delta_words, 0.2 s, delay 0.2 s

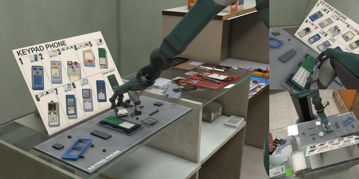R -38 488 1127, -10 99 -13, -80 0 60, 35, tips 15 12 111, 15 81 112, 6 43 74. Camera 534, 0 33 94, 100 1 0

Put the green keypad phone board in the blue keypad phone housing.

R left 4 near 3 tipleft 1 close 17t501510496i502488496m500500500
